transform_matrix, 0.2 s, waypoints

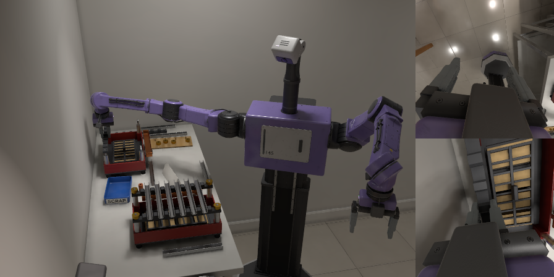R 11 -881 1035, -23 -12 -97, -44 90 0, 22. L 601 299 1162, 0 0 -100, 0 -100 0, 94. Base. Camera 1667 109 1975, -85 -24 -46, -27 96 -1
right matrix: -0.866 -0.443 -0.230 0.011 -0.428 0.896 -0.115 -0.881 0.257 -0.001 -0.966 1.035; gripper: 0.022
left matrix: 1.000 0.000 -0.001 0.601 0.000 -1.000 0.002 0.299 -0.001 -0.002 -1.000 1.162; gripper: 0.094
base: 0.000 0.000 0.000

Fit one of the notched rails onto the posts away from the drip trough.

right matrix: -0.867 -0.442 -0.231 0.011 -0.427 0.897 -0.114 -0.879 0.258 0.000 -0.966 1.026; gripper: 0.000
left matrix: 1.000 0.000 -0.001 0.601 0.000 -1.000 0.001 0.301 -0.001 -0.001 -1.000 1.162
